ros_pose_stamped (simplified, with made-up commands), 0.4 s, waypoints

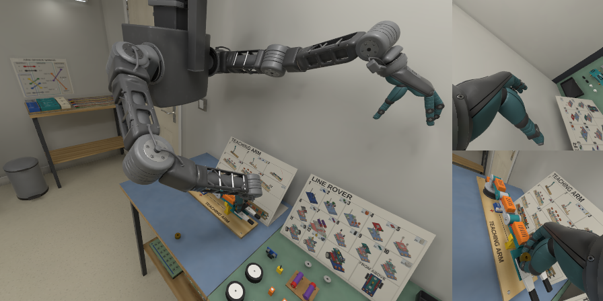R 391 -45 968, -1 0 -100, -47 88 0, 16, tips 15 29 124, 23 59 125, 7 60 126, -10 41 57. L 789 54 1451, 14 25 -96, -99 2 -14, 96, tips 15 12 123, 21 -106 124, 4 -106 125, -13 -107 122. Base. Camera 633 -674 1591, -41 78 -47, 85 51 10
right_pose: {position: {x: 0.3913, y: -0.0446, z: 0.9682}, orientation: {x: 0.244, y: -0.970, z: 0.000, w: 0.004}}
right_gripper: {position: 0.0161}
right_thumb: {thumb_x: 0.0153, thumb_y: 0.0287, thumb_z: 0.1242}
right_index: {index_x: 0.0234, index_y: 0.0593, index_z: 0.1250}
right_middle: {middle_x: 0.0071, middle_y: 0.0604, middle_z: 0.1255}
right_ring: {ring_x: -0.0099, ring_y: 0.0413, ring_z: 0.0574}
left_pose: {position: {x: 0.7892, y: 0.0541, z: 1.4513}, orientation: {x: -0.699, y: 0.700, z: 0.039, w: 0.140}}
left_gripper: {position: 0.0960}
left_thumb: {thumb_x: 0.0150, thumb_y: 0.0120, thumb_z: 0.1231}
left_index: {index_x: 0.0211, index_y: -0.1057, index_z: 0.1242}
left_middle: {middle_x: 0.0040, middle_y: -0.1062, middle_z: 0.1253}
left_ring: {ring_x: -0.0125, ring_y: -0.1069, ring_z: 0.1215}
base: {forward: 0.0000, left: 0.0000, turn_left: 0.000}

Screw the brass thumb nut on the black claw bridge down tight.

right_pose: {position: {x: 0.3924, y: -0.0456, z: 0.9682}, orientation: {x: 0.163, y: -0.987, z: 0.000, w: 0.000}}
right_gripper: {position: 0.0015}
right_thumb: {thumb_x: 0.0166, thumb_y: 0.0471, thumb_z: 0.1184}
right_index: {index_x: 0.0217, index_y: 0.0509, index_z: 0.1220}
right_middle: {middle_x: 0.0060, middle_y: 0.0481, middle_z: 0.1198}
right_ring: {ring_x: -0.0099, ring_y: 0.0415, ring_z: 0.0570}
left_pose: {position: {x: 0.7897, y: 0.0540, z: 1.4518}, orientation: {x: -0.699, y: 0.700, z: 0.039, w: 0.140}}
left_thumb: {thumb_x: 0.0150, thumb_y: 0.0119, thumb_z: 0.1231}
left_index: {index_x: 0.0211, index_y: -0.1056, index_z: 0.1242}
base: {forward: -0.0001, left: 0.0000, turn_left: 0.000}
